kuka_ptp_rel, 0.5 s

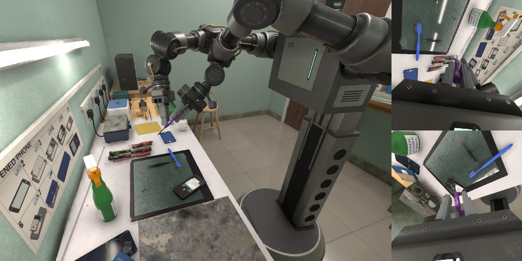R joints 97 -5 -107 41 -67 35 -20, 651 24 226, -5 38 -92, -30 -89 -35, 26. L joints 113 -6 -124 101 -66 -26 127, 615 30 244, 71 6 -70, 66 31 69, 15. Torso joints 738. Camera 636 651 521, -14 -87 -48, -99 16 0

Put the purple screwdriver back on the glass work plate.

R: PTP_REL {A1 -0.10, A2 -0.30, A3 -0.32, A4 -0.50, A5 0.11, A6 0.30, A7 -0.11}
R: GRIP(19.9)
L: GRIP(0.3)
